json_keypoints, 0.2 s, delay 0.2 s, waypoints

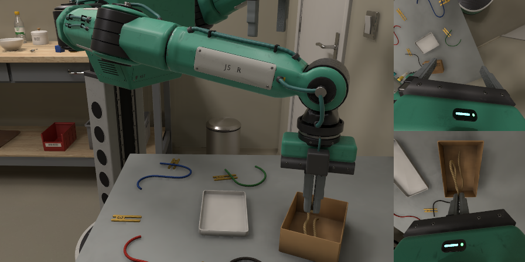R 809 -288 97, 2 0 -100, 90 43 2, 3. L 574 -74 356, 0 0 -100, 0 100 0, 110. Camera 1025 -825 444, -62 70 -36, 75 66 -1
{"right": {"points": [806.7, -287.8, 217.2, 798.3, -292.6, 97.1, 819.3, -282.5, 97.4]}, "left": {"points": [574.0, -74.5, 475.9, 573.7, -9.3, 356.0, 573.8, -139.3, 355.8]}}

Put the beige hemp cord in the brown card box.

{"right": {"points": [797.6, -287.1, 157.2, 792.8, -291.5, 36.9, 810.7, -282.7, 37.6]}, "left": {"points": [573.6, -74.8, 475.9, 573.4, -9.8, 356.0, 573.5, -139.8, 355.9]}}
